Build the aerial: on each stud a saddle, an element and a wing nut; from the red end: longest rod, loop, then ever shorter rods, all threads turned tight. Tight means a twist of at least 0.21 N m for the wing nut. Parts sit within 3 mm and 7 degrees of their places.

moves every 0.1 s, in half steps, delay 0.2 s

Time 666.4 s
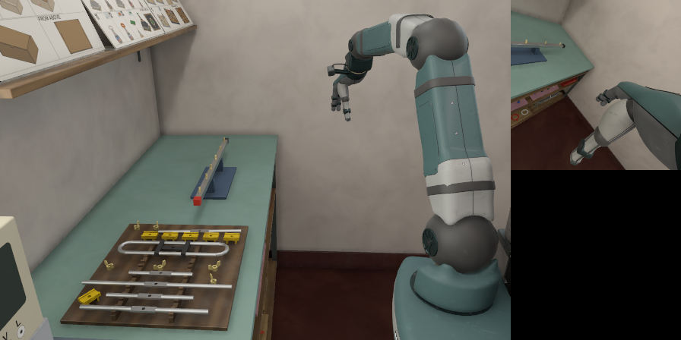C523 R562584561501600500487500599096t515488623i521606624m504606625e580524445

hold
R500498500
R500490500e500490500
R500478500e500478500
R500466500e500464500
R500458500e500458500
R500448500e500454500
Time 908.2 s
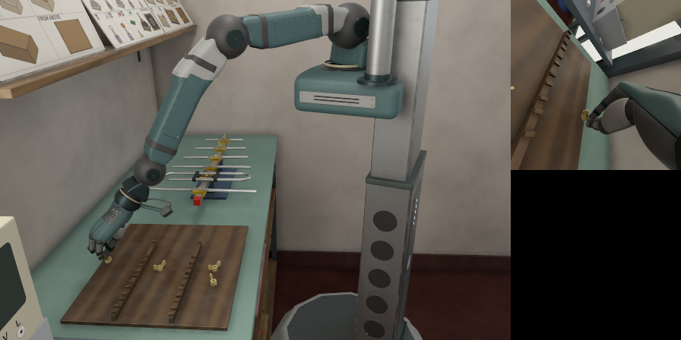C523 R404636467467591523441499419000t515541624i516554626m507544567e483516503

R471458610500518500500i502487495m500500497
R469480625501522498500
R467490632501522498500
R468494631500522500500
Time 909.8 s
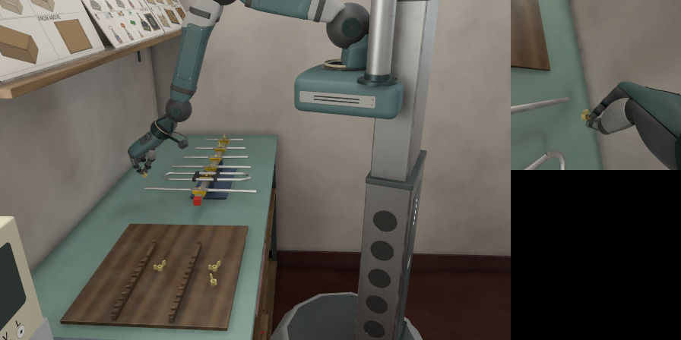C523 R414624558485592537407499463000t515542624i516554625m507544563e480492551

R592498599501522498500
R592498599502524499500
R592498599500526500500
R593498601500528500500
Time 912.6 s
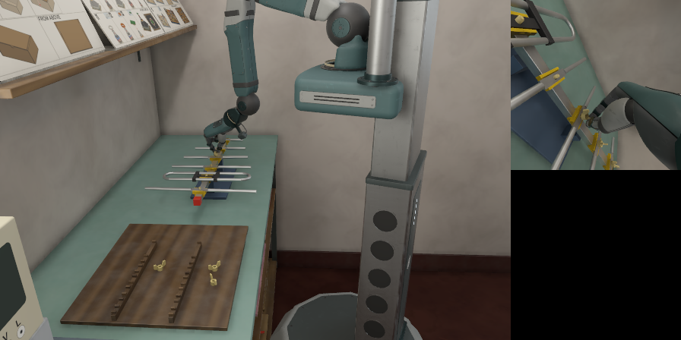C523 R461628605496590543401492509000t516541625i516554626m507545562e492493583

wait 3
Rt501507498i501493498
Rt499500500i500499500
Rt500498500i500502500
Rt500496500i499504500
Rt500489499i499510499m500500502
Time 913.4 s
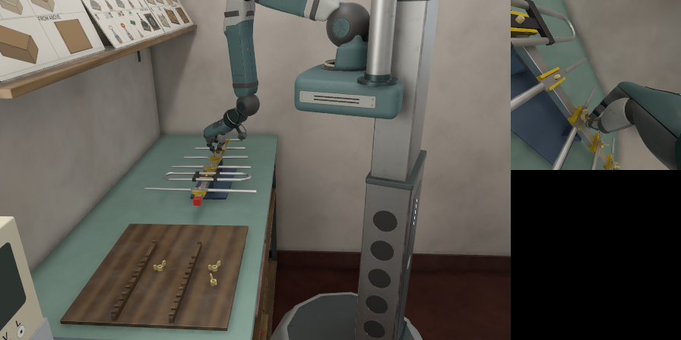C523 R461628605496590543401492509000t515540625i516555626m507545562e492493583

Rt500484499i499516499m500497504
Rt500488499i499511499m500499505
Ri500505500m500498505
Rt500498500m500500506
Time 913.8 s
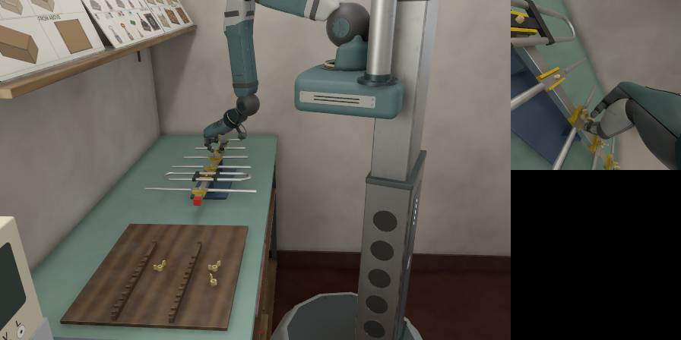C523 R461628605496590543401491509013t515528624i515567625m507543565e492493583

Rm500500506
R501500498487510499500m499501504
R507500494465528495500
R512498497450544491500m500500501
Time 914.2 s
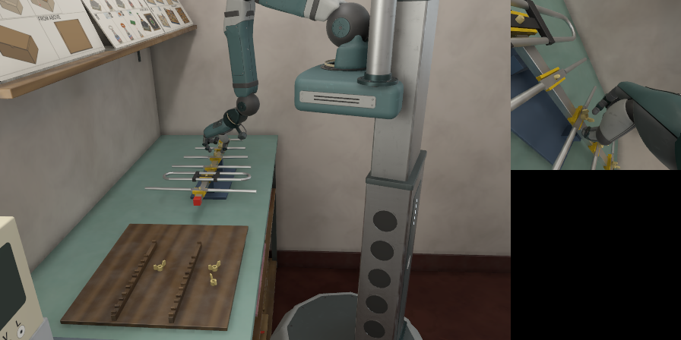C523 R461628605496590543401492509017t515524624i515570625m507543572e492492583

R514494506447554490500m500500501
R520494511458548491500
R525496508477528494500
R528498496
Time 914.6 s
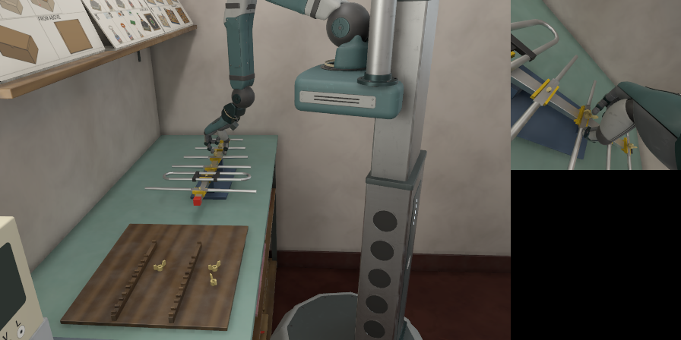C523 R464628604510599507410506544018t515524624i515571626m506543574e496486584

R527500486
R522500481i500496499
R514502475500496500500i500495499
R503502472500494500500i500494499
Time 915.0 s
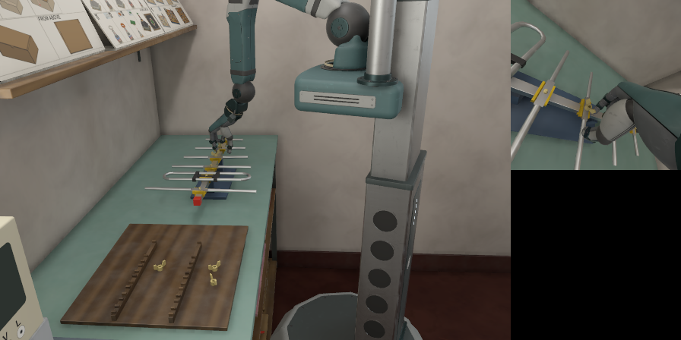C523 R469627602511599503412509547019t515524624i515573626m506543574e497485585

R494500471500492500500
R483500476500492500500i501495500
R475500484500492500500
R469502494500494500500
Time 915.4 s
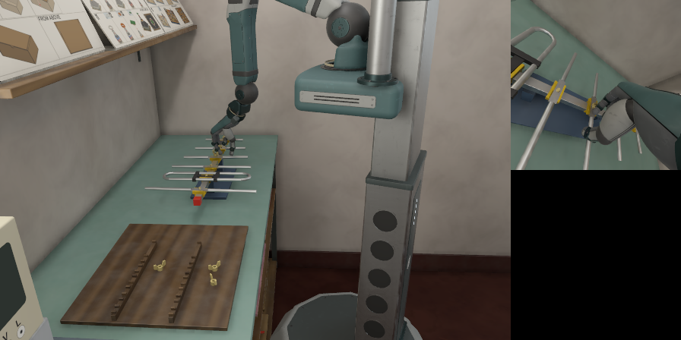C523 R468627597511599504410509544016t515524624i515567625m506543574e495485582

R469502502i500502500
R474500511
R479500521i500505501
R489500526500504500500i500506501
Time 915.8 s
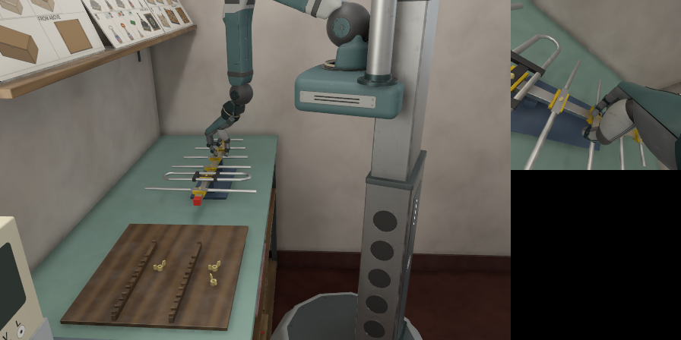C523 R463627597511599504409509541015t515524624i516564624m506543574e494485581

R497502528500506500500i499507501
R508500527500506500500i499507501
R517500522500506500500i498507501
R527500515500506500500
